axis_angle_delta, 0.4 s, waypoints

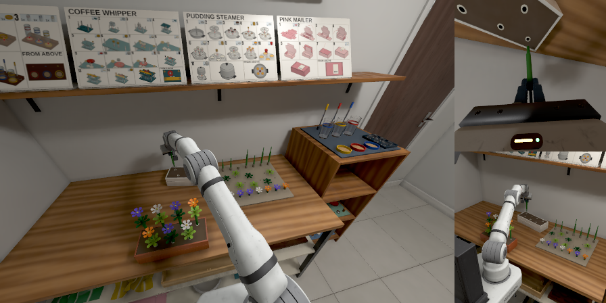R 874 317 204, 57 22 -79, -36 93 0, 10. Base. Camera 11 132 765, 81 -18 -56, -21 -98 0

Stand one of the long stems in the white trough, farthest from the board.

position: -0.1 0.0 -0.6; rotation: 0.55 -0.66 0.51 0.2; gripper: 0.0
base: 0.0 0.0 0.0
